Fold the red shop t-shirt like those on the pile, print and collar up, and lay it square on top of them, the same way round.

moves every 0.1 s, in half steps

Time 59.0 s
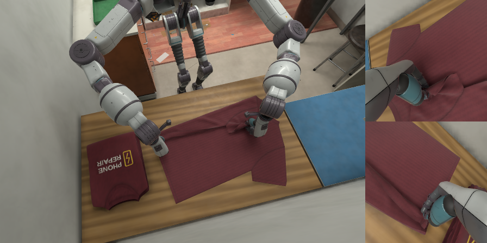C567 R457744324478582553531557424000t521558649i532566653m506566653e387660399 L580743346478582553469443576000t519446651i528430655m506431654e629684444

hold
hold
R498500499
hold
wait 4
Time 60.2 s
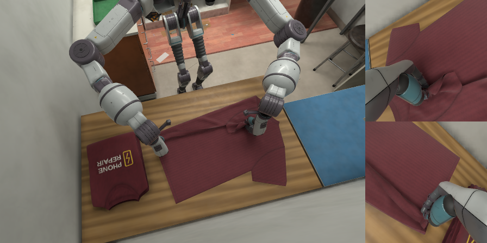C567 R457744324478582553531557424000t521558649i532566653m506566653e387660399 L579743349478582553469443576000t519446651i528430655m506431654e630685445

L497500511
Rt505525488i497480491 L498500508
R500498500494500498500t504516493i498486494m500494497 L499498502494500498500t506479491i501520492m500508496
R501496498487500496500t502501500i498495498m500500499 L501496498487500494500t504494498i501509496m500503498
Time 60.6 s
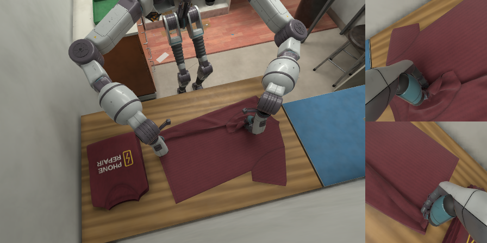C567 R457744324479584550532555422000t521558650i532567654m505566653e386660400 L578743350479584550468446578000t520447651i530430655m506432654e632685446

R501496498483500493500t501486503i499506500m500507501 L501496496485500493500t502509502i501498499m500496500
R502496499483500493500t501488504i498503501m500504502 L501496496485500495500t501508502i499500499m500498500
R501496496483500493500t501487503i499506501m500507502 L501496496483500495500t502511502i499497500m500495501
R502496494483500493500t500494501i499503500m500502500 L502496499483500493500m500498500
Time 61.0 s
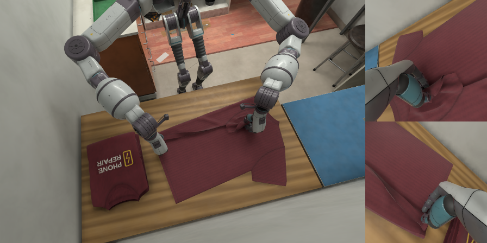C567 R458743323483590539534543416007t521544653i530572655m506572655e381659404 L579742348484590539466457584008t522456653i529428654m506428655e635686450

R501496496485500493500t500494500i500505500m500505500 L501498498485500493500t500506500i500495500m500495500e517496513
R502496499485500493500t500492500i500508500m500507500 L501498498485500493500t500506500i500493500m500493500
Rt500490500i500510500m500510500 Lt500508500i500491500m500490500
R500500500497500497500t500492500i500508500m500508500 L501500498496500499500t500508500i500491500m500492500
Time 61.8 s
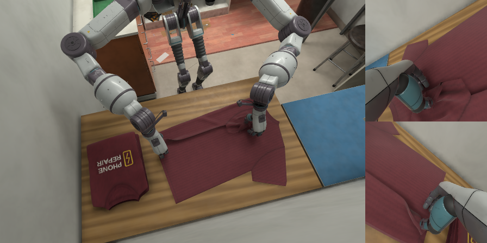C567 R460743318491597522537524410031t521532653i530584655m506584655e376659409 L581742343491597522463476590032t521468653i530415654m506416654e638686453

R509504476476500491500 L511504472476500491500
R510504474474502488500 L511506470474500490500
R512502472474500488500 L514504469476500491500
R512500472478500491500 L514502469478500491500e503502505
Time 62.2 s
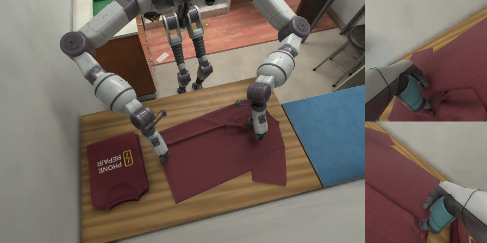C567 R462744311498600504538504408031t521532653i530584655m506584655e374660411 L584743336498600504462495592032t521468653i530415654m506416654e639688455

R512500472487500494500 L514502467e499496496
R511500472e513500485 L514502469494500498500e493496489
R509502476 L511502472
R509498478t500499500i500501500m500501500 L511498476t500502500i500499500m500498500
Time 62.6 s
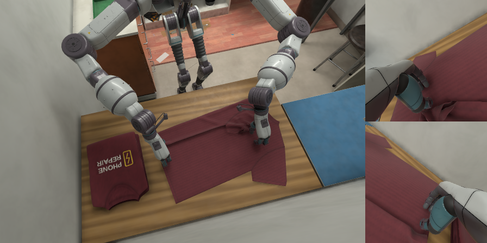C567 R465743305500600501538501408032t521532653i530584655m506584655e376661409 L587743329500600500462500593032t521468653i530415654m506416654e638687453

R507498483t500497500i500503500m500503500 L508496481i500498500m500497500
R507492483t500499500i500501500m500501500 L505492483i500499500m500498500
R508486480t500496500i500503500m500504500 L506486481t500504500i500496500m500496500
R509482478t500498500i500501500m500501500 L511482478t500502500i500498500m500499500
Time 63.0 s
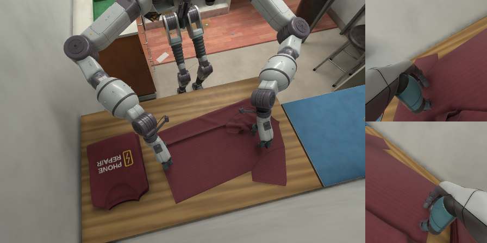C567 R467741301500600501538500408037t521529653i530587655m505587655e378661407 L588741325500600500462500593039t521472653i530412654m505412654e636686451

R509474476t500495500i500505500m500504500 L511474476t500505500i500495500m500496500
R509466478t500499500i500501500m500501500 L509468476t500502500i500499500m500499500
R510458480t501496500i500504500m500504500 L506458479t500504500i500496500m500496500
R506452479t501495500i500505500m500505500 L508454481t500504500i500496500m500495500e498470485
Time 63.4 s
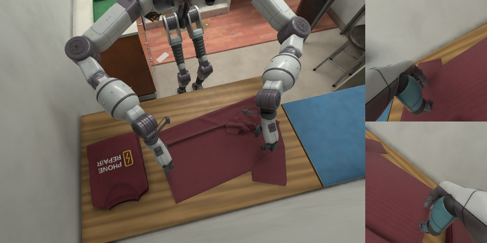C567 R468735297500600501538500408042t521527653i530589655m505589655e381660404 L590735320500600500462500593044t521474653i530410654m505410654e635683448

R506448481 L508450481
R506448487 L507448485
R505452489 L505452489
R505458491t500499500 L505458491
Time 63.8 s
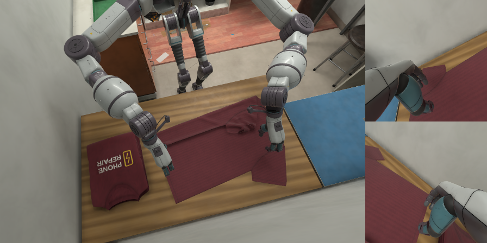C567 R470723294500600500538500408051t522522653i530594655m505594655e382658402 L592723317500600500462500593052t521478653i530406654m505405654e635677445

R504476495 L502478494
R501492498 L501492498
hold
hold
L489500522502500501500
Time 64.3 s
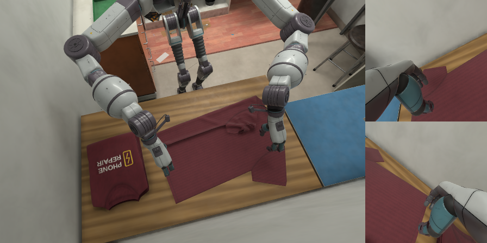C567 R470721293500600501538500408052t522522653i530594655m505594655e383657402 L592721317500600500462500593052t521478653i530406654m505405654e635676445

L480500544506500502500e518500516
L476500558508500502500e521500519
L475502563508500502500e521504521
L469508568510500503500e520508523
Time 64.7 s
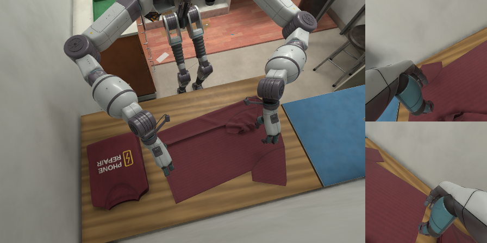C567 R470721293500600500538500408052t522522653i530594655m505594655e383657402 L587721328499600504462496592052t521478653i530406654m505405654e639676449

L471512569511500503500e517510520
L472514567513500506500e515510519
L473518563513500506500
L474522557513500504500
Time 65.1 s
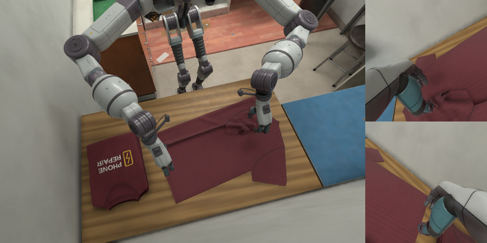C567 R470721293500600500538500408052t522522653i530594655m505594655e383657402 L580724343495599511462488592052t521478653i530406654m505405654e642679454

L478528554513500504500
L480530544513500504500
L485534535511500503500
L488536528511500505500e500512506
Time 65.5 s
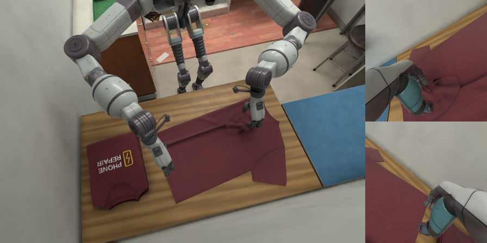C567 R470721293500600500538500408052t522522653i530594655m505594655e383657402 L576730353492598519463479590052t521478653i530406654m505405654e643683456

L489538524511500505500
L493536515510500503500
L495538509510500503500
L496534505507500504500
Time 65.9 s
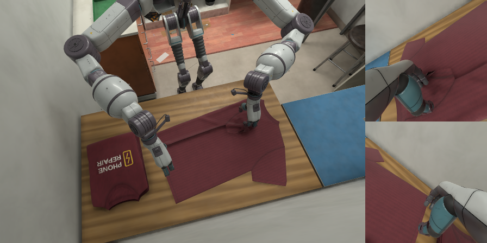C567 R470721293500600500538500408052t522522653i530594655m505594655e383657402 L574738357489596526463472589052t521478653i530406654m505405654e642686457

L499528502505500504500
L504516493
L507504485
L508500480
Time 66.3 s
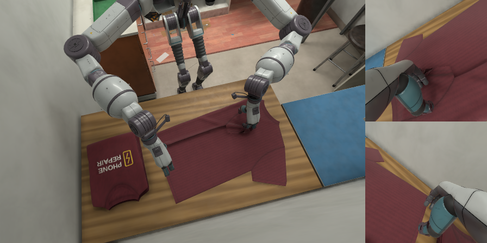C567 R470721293500600500538500408052t522522653i530594655m505594655e383657402 L575742356488595529464469588052t521478653i530406654m505405654e641688457

L509500476
L511502472
L513500471e492488485
L514500469
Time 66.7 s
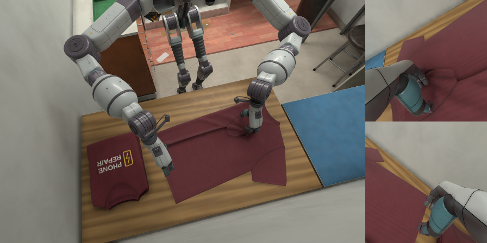C567 R470721293500600500538500408052t522522653i530594655m505594655e383657402 L577742350488595529464469588051t521478653i530406654m505405654e639687454

L514500469
L514502469
L514500467
L514500467
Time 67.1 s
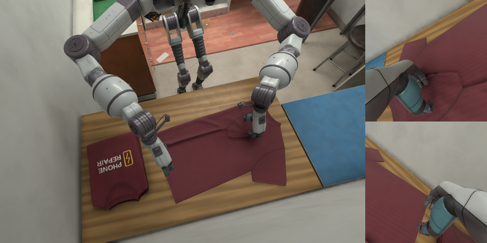C567 R470721293500600500538500408052t522522653i530594655m505594655e383657402 L580742343488595529464469588051t521478653i530406654m505406654e636685450

L514500467m501500500
L514500469
L513500471
L512500472
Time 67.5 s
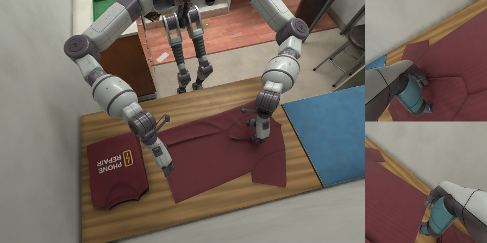C567 R470721293500600500538500408052t522522653i530594655m505594655e383657402 L583742336488595529464469588051t521478653i530406654m506406654e633684447

L509502476i500499500
L508502480e491490487
L508498481
L506488487495500496500i501498501m499500501
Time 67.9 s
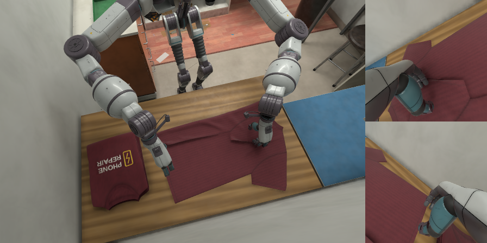C567 R470721293500600500538500408052t522522653i530594655m505594655e383657402 L585742331488595529464469588051t521478653i530406654m506406654e631683444

L502478494491500495500
L505470491489500497500
L509466484487500496500i499501499m500500499
L513466471487500494500
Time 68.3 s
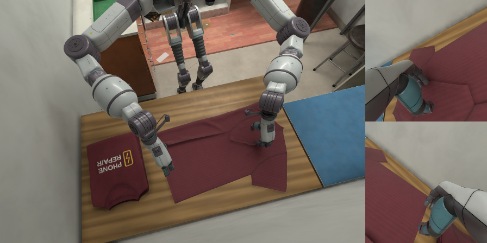C567 R470721293500600500538500408052t522522653i530594655m505594655e383657402 L586736328491597521463477590052t521478653i530405655m505406655e633681445

L517468457485500493500
L523470444483500493500
L530472434483500493500e487478481
L535476427485500493500e478476475
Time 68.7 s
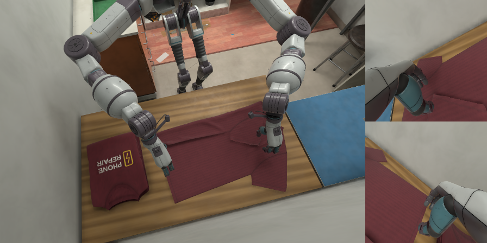C567 R470721293500600500538500408052t522522653i530594655m505594655e383657402 L592729316496599510462489592052t521478653i529406654m506406654e630677442

L534482422485500495500e471482472
L533488426487500496500
L529490438489500495500
L517496463
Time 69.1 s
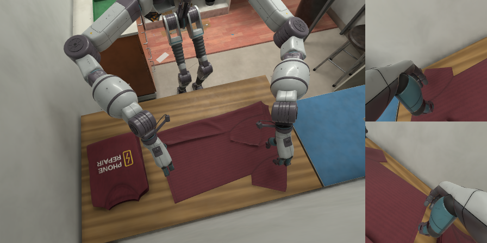C567 R470721293500600500538500408052t522522653i530594655m505594655e383657402 L599726301499600502462498593052t521478653i529406654m506406654e623673435

L506498487
hold
hold
L500502500498500499500
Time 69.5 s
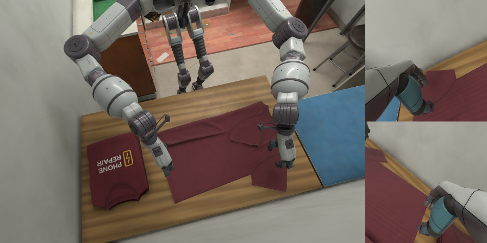C567 R470721293500600500538500408052t522522653i530594655m505594655e383657402 L600726299500600501462499593052t521478653i529406654m506406654e622673435

B509500500
B525500500
L502504494 B540500500
B546500500
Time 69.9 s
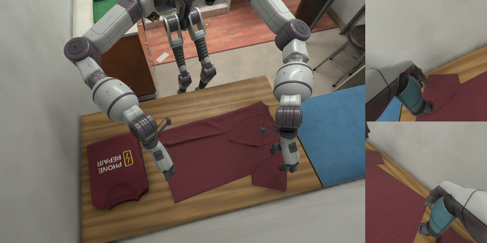C567 R473719286501600500538499408052t522522653i530594655m505594655e386657393 L603724292501600499462501593052t521478653i529406654m506406654e626673426

B542500500
B530500500
B513500500
hold
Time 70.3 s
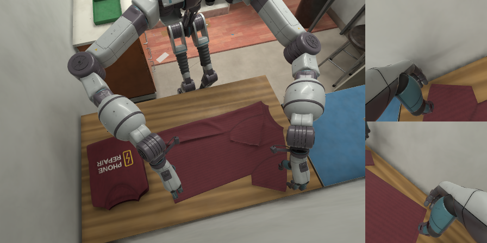C567 R479722270500600501538501408052t522522653i530594655m505594655e392657380 L609727276500600501462499592052t521478653i529406654m506406654e631673413

hold
hold
hold
hold
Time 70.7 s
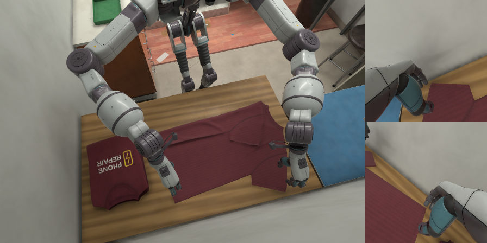C567 R478721273500600500538500408052t522522653i530594655m505594655e391657381 L608726279500600500462500593052t521478653i529406654m506406654e631673414

hold
hold
hold
hold
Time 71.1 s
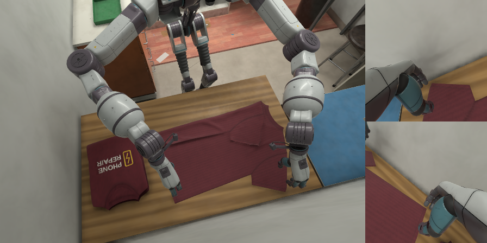C567 R478720273500600500538500408052t522522653i530594655m505594655e391657381 L608725279500600500462500593052t521478653i529406654m506406654e631673414

R504510487 L500508494
R507516475500502500500t500502500i500498500m500498500 L499516489
R509522469t500503500m500499500 L498520487500502500500
R507524469500502500500t500508499i500495499m500497499 L496522486
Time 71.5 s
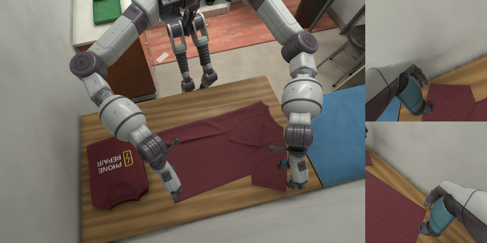C567 R480724268500600501537500407049t522523653i530593655m505593655e395658379 L608728277500600500463500593052t521478653i529406654m506406654e628674413

R509530469t499500500i500499500m500499500 L497524489500502500500
R509534469498502499500t500505500i500497500m500497500 L495528488500502500500
R509538471498504499500t500499500i500500501m500499500 L497530489500504500500
R506540475t500502500i500498500 L499532489
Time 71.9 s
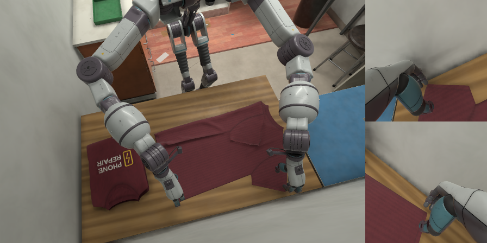C567 R481731262501600501536501407042t522527653i530590655m505590654e401662375 L607734274500600501465499594052t521478653i529406654m506406654e624676411

R506540479499502502500t500507499i500495499m500497499 L498530491498502499500
R505540483498502501500t500499500i500499500m500499500 L496530493
R503540489498504499500 L499528496500502500500
R502540494t500496501 L499528498
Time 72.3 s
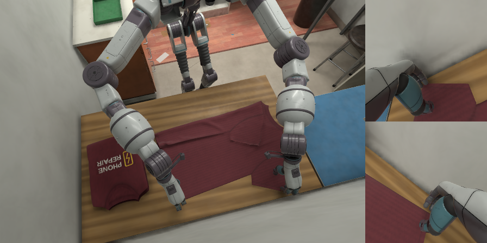C567 R483740258500600501534500406040t521528653i530588655m505589654e405666372 L607741272500600501466500594052t521478653i529406654m506406654e621679410

R501534496 L500524500498502499500
R501528498 L500522500
R501520498 L500516500
R500514500 L498512499
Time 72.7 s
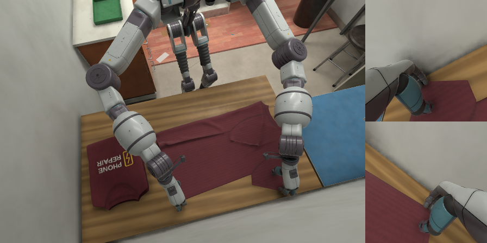C567 R483746257500600500533500406042t521527653i530589655m505589654e407668372 L607745272500600500467500594052t521478653i529406654m506406654e620681410

R500508500500502500500
Lt501500500
Li501500501
hold
R500504500t500501500i500499500m500499500 Lt501499500m500501500
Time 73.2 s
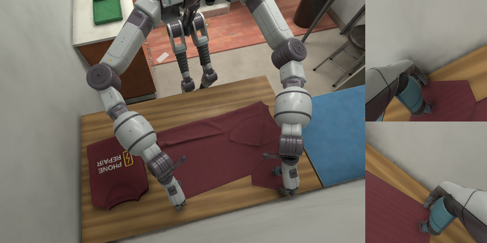C567 R483747257500600500533500405042t521527653i530589655m505589654e407669372 L607745272500600499467501594052t521478653i530406655m506406654e620681410

L499510502t501497500i500502500
R499506502t500503500i500498500 L499510504t501488499i500508499m500503500
R499506504t500502500 L496508505t502477496i500515497m500507499e506496502
R497506503t501510499i500494499m500498500 L499508504502500501500t503467491i500522495m500511497
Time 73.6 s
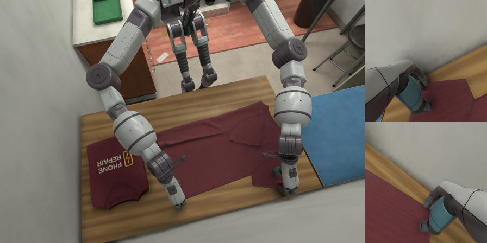C567 R483747258500600500533500405038t521529653i530587655m505588654e407669372 L607745273500600499467501594036t522468652i530414654m506409654e621681411

R498506501t502519496i500487497m500494499 L499508504t502473492i500518495m500511497
R499506504t503529492i500481495m501490498 L499506504t501488497i500509498m500508499
R499504504t503526491i500483495m501490497 L499502504t499502502i500501501m500504501
R497502503t501515495i500490497m500492498 L501502504t499505503i500500502m500501502
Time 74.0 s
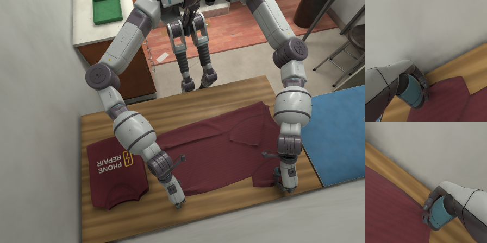C567 R482747259500600500533500405003t523552648i530572651m506579652e406669373 L606746273500600500467500594003t523447647i530427651m506421652e622681411

R499502504t500504499i500495499m500496500 L501504504t499508504i500497502m500499502
Rt500501500i500496500m500499501 L498504506t499513504i500493502m500498502
R499502502t500499501i500497500 L498506506t499515504i500491503m500497502
R499502504t500497502i500498500m500500501 L499506504t499511502i500494502m500500501
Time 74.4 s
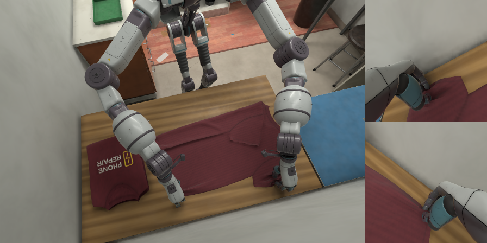C567 R482747260500600500533500405001t523552649i530571652m506576652e405669373 L606746274500600499467501594018t522459652i530422653m506419654e623681412

R499502504t499496502i500500501 L499508504t499508502i500496502m500500501
R499502504 L498510506t500501501i500499501
Rt500499501i500499501 L498510506t500498500i500501500
R499504502t500502500i500498499m500499500 L498510506t501488498i500507498m500504499
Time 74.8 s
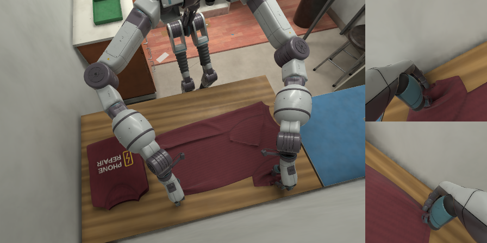C567 R482747261501600500533500405004t522549651i530571653m506576653e404668374 L606745275500600499467501594023t521463653i530420655m506419655e624682413

R499504504t501506499i499495499m500497500 Lt502478493i500514495m500508497
R497504503t501508497i499494498m500496499 L499510504t504470489i499519493m500511496
R497504503t501512496i499491497m500495499 L498508506t503474489i499517494m501510497
Rt502516494i500488496m500495499 L498506506
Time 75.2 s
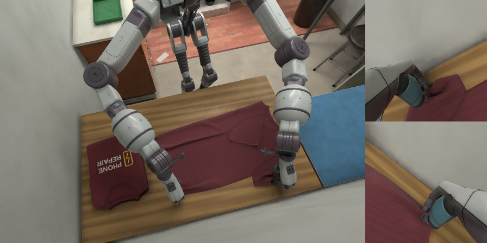C567 R481747261501600500533500405000t522551650i529570653m506572652e403668374 L605746276500600499467501594000t522447649i529429652m506430651e624682413

R499504504t502517493i500487495m500495499 L500506506t504478490i500517494m500504499
R499504504t503522491i500483494m500494498 Lt504477490i500518493m500505498
R499506504i499483493 L499508504i500519493
R499506504t503524489i499481492m500495498 L498508506t504477489i499520492m500506498
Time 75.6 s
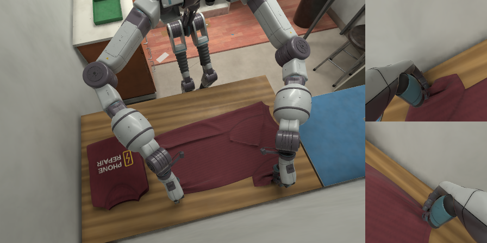C567 R481747262501600500533500405000t522553650i530570654m506568652e403668375 L605746277500600499467501594000t521446649i530429653m506431651e625683414

R499506504t504526488i499479491m500494498 L498508506t504476489i499521492
R497506503t504527487i500478490 L499508504m500507498
Rm501494497 L499508502502500501500
R500506500t504527487i500477490m501494497 Lt505474488i500522491m501507497
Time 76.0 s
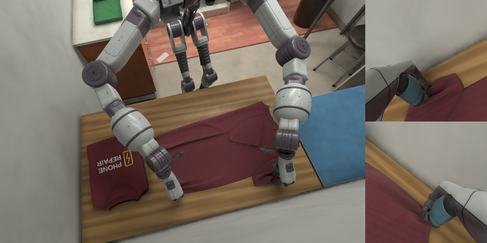C567 R481747263501600500533500405000t522553650i529570654m506567652e402668375 L605746278500600499467501594000t521446650i529430653m505432652e626683415

Lm501507497
hold
L502510501
Rt506528487 Lm501508497
Li503522491
hold
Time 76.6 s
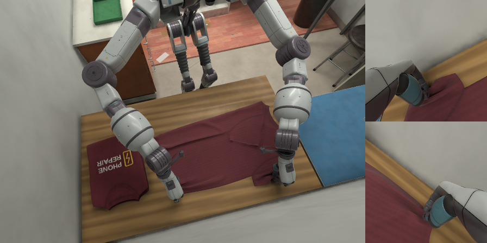C567 R481747263501600500533500405000t520553650i526570654m506567652e402668375 L605746278500600499467501594000t520447650i528430654m506432652e626683415

Rm501493497 Lt505473487i501522490
Lt504473487i496521491
hold
hold
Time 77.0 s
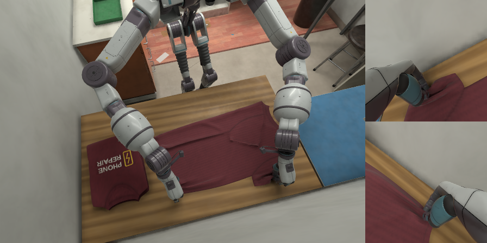C567 R481747263501600500533500405000t520553651i526570654m506567652e402668375 L604746278500600499467501594000t518446650i526431654m506433653e626683415

Lt508472487m500508496
hold
Li504522490
L502508501
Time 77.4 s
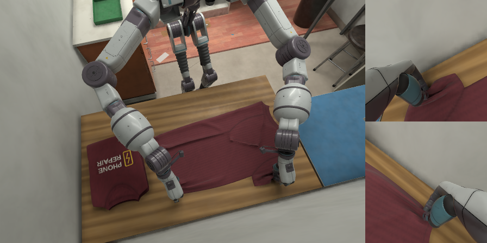C567 R481747263501600500533500405000t520553651i526570654m506567652e402668375 L604746278500600499467501594000t517446650i525431654m505433653e626683415

R501502498500498500500 L502498501
R501498498499496502500 L502488501500496500500
R500492500 L500476500
R499488502500498500500 L499468504m502509496
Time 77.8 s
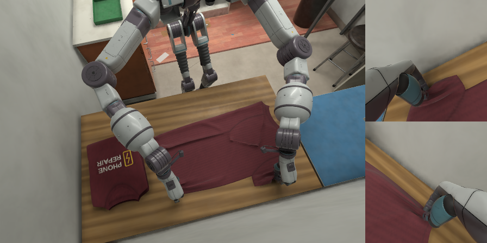C567 R481746263500600500534500406000t520553651i526570654m506567652e402668375 L605742278500600499465501594000t517446650i525431654m505432653e627682415

R499486504i503476490 L498464508
R499488504498500499500 L497464510498500499500
R499486504496500499500 L497462511e523482507
R499486504497500497500t505529486e488488505 L496462513499500498500
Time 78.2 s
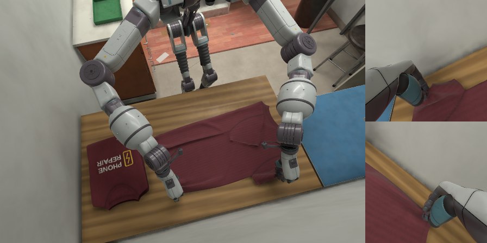C567 R481743264501600498535498406000t522553651i528570654m506567652e400667376 L604734281500600498465502594000t517446650i526431654m506432653e631679416

R498486506497500497500 L493458517497500497500
R498484508496500499500 L491460522496500499500
R495486509494500498500 L490462526496500499500
R495486509494500498500 L491464529494500498500
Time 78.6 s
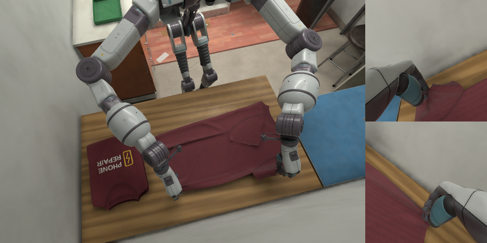C567 R480739265502600494534494406000t522553651i529570654m506567652e397665378 L602725285502600494465506594000t517446650i526431654m506432653e637677420

R497488511494500498500 L488464532494500498500
R497488511493500496500 L489466536494500498500
R494490513493500496500 L484470539492500498500e530494524
R493490515490500497500 L485474543492500498500e532494526
